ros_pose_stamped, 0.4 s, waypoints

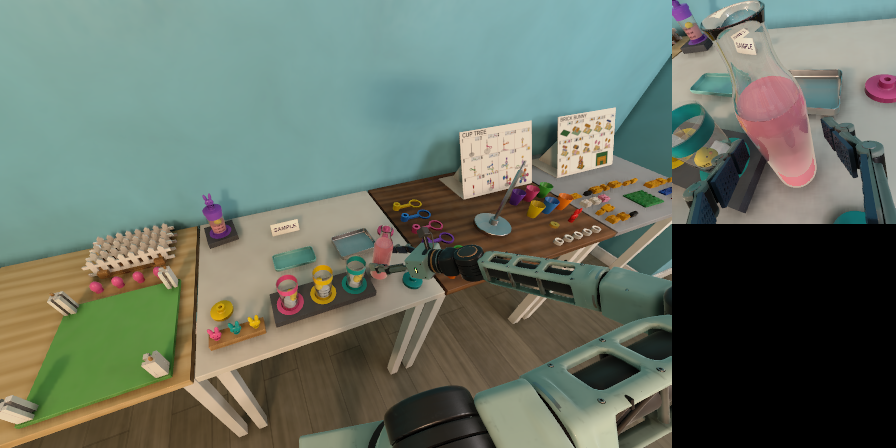R 540 -119 89, 64 51 -57, 62 -78 0, 90. Base. Camera 3 122 740, 74 -12 -66, -16 -99 0
pose: {position: {x: 0.5400, y: -0.1185, z: 0.0894}, orientation: {x: -0.837, y: -0.292, z: -0.437, w: 0.154}}
gripper: {position: 0.0899}
base: {forward: 0.0000, left: 0.0000, turn_left: 0.000}

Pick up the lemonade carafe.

pose: {position: {x: 0.5394, y: -0.1186, z: 0.0899}, orientation: {x: -0.837, y: -0.290, z: -0.438, w: 0.156}}
gripper: {position: 0.0506}
base: {forward: 0.0005, left: -0.0004, turn_left: 0.001}
